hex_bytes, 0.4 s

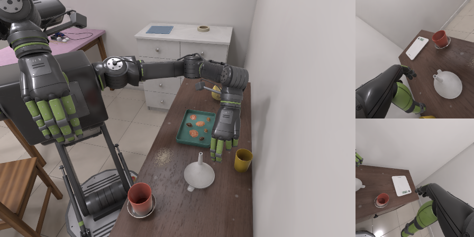R -242 283 343, 0 100 0, 50 0 -86, 96, tips 15 -12 123, 21 106 124, 4 106 125, -13 107 122, -28 104 102. L 126 496 435, 10 99 -3, 38 -1 92, 75, tips 15 -1 125, 24 -92 126, 6 -92 125, -10 -40 66, -21 -39 59. Camera 660, -1 65 76, 100 2 0

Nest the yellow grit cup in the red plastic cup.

80080080080080080000080080080080080080080080080080080080080080080057CADE9DF7EA70E787376800800800800800800800800800800800800800800800
